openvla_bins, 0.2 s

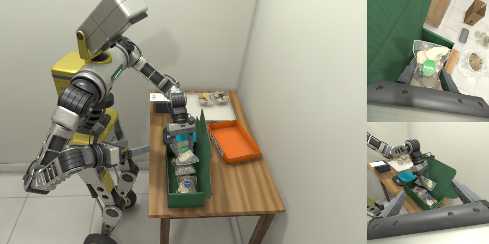R -158 78 885, 70 -14 71, 72 10 -69, 110. L 2 119 1107, 11 98 14, -95 15 -28, 54. Base. Camera 971, 7 -77 -63

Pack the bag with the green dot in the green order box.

128 128 128 128 128 128 255 129 133 132 128 128 128 125 128 128 128
